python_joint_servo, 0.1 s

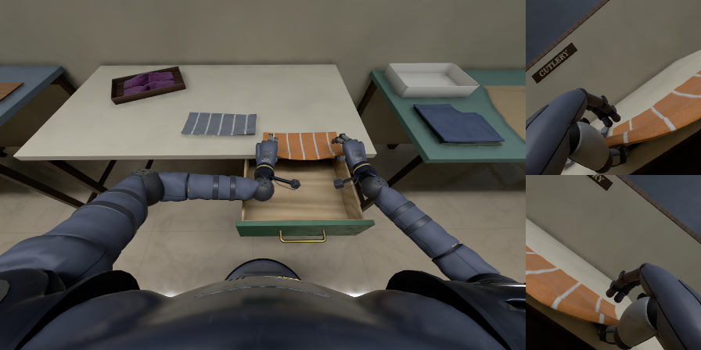R joints 3 48 -25 102 -49 -16 95, 587 -293 870, 72 12 -68, 67 11 73, 39, tips 15 19 125, 24 72 125, 6 72 125, -10 40 66, -21 39 59. L joints 54 16 -99 94 -33 -78 103, 583 -38 871, 73 -8 -68, -68 7 -73, 35, tips 15 -23 124, 23 -73 125, 6 -73 125, -10 -40 66, -21 -39 60. Torso joints 705. Base. Head 0 57. Camera 120 -1 1403, 54 0 -84, 0 -100 0
right.servo_j([0.045, 0.842, -0.439, 1.789, -0.856, -0.287, 1.666])
right.gripper.move(0.039)
right.move_thumb(0.015, 0.019, 0.125)
right.move_index(0.024, 0.072, 0.125)
right.move_middle(0.006, 0.072, 0.125)
right.move_ring(-0.010, 0.040, 0.066)
right.move_little(-0.021, 0.039, 0.059)
left.servo_j([0.948, 0.278, -1.719, 1.636, -0.583, -1.356, 1.799])
left.gripper.move(0.035)
left.move_thumb(0.015, -0.023, 0.124)
left.move_index(0.023, -0.073, 0.125)
left.move_middle(0.006, -0.073, 0.125)
left.move_ring(-0.010, -0.040, 0.066)
left.move_little(-0.021, -0.039, 0.060)
torso.move(0.705)
base.move(0.000, 0.000, 0.000)
head.move(0.000, 1.001)

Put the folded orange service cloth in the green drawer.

right.servo_j([0.138, 0.939, -0.568, 1.809, -0.686, -0.357, 1.612])
right.gripper.move(0.030)
right.move_thumb(0.015, 0.024, 0.125)
right.move_index(0.024, 0.067, 0.125)
right.move_middle(0.006, 0.067, 0.125)
left.servo_j([0.975, 0.284, -1.708, 1.658, -0.489, -1.346, 1.761])
left.gripper.move(0.027)
left.move_thumb(0.015, -0.027, 0.124)
left.move_index(0.023, -0.068, 0.125)
left.move_middle(0.006, -0.069, 0.125)
left.move_ring(-0.010, -0.040, 0.067)
torso.move(0.704)
